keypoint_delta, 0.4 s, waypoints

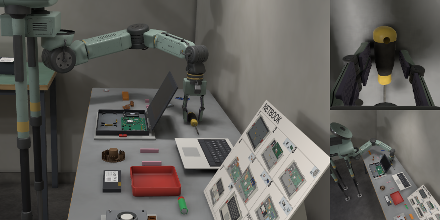R 132 565 1894, 0 100 0, 100 0 9, 46. Base. Camera 592, 1 28 96, 100 -4 0

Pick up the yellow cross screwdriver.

R499505499501501500501501500 B500500500
